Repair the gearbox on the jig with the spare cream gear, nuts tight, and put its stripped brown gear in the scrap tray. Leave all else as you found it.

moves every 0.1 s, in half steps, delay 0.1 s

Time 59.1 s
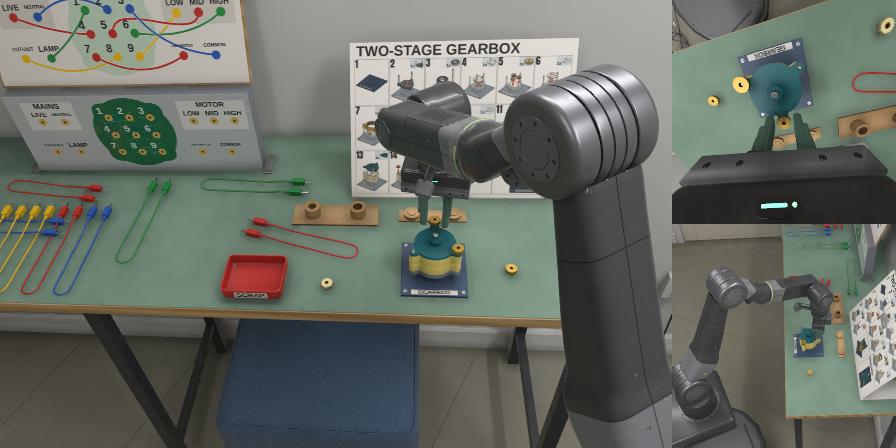C545 R529694435500600500407500537027e548588358

R501498498500618500500
R501498498500620500500
R501498498500620500500
R503498499500620500500
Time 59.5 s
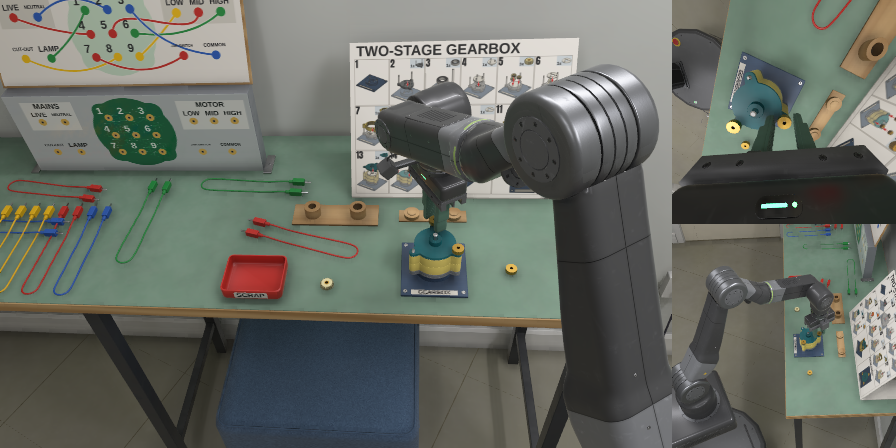C545 R529694435500600500471500596027e548588358

R501500498502620501500
R501500498502610501474
R501498498500568500500
R501498498500524500500
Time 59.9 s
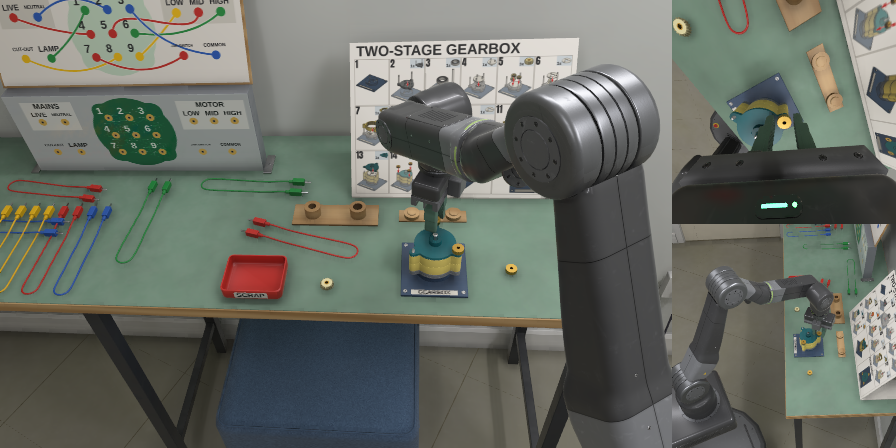C545 R529694435500600500560500580027e549588358

R501498498500504500500
hold
hold
R501498498500450500500
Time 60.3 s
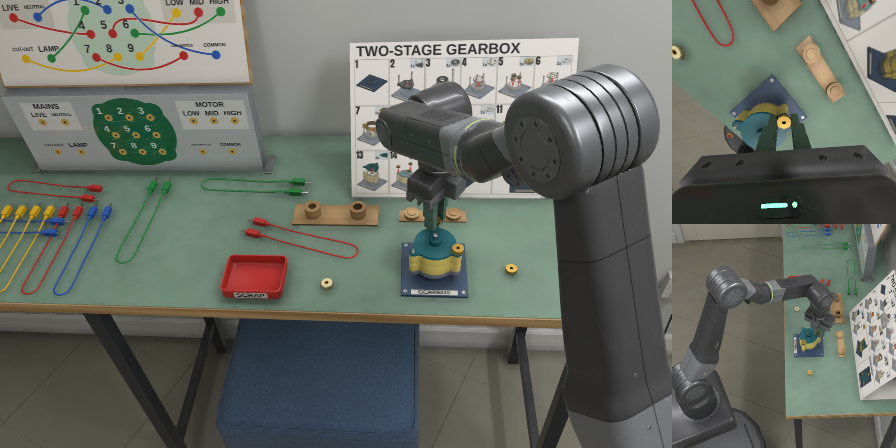C545 R529694435500600500564500577019e549588358

R501498498500400500500
R501498498500382500500
R501498498500382500500
R501498498500380500500
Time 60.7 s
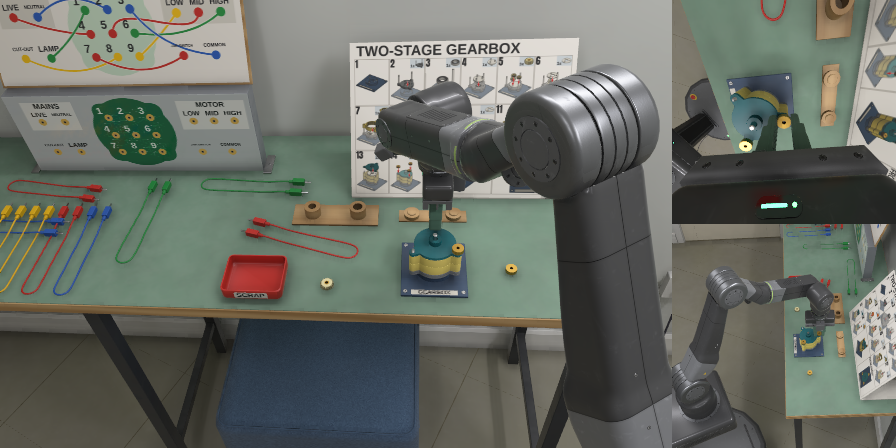C545 R529694435500600500500500600019e549588358

R501498498500380500500
R501498498500380500500
R501498498500380500500
R501498498500382500500
